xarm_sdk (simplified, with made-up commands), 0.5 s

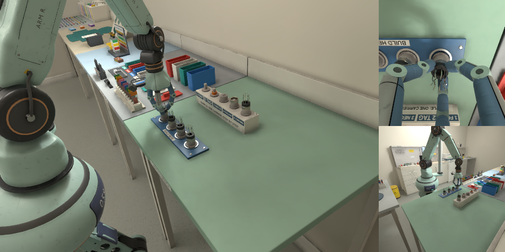R 296 271 54, 0 0 -100, 22 98 0, 19, tips 0 -20 145, 13 7 145, -14 11 144. Base. Camera 259 -559 497, 13 83 -54, 97 -22 -11
arm.set_servo_cartesian([295.6, 270.6, 54.4, 179.8, 0.1, 167.4])
arm.set_gripper_position(112)
arm.move_thumb(0.0, -19.9, 145.2)
arm.move_index(12.6, 7.3, 144.8)
arm.move_middle(-14.0, 10.5, 144.5)
base.move(0.0, 0.0, 0.0)

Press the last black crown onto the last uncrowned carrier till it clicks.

arm.set_servo_cartesian([295.6, 270.6, 48.4, 179.8, 0.1, 167.4])
arm.set_gripper_position(132)
arm.move_thumb(0.0, -23.1, 145.2)
arm.move_index(15.3, 8.7, 145.3)
arm.move_middle(-16.5, 11.7, 144.8)
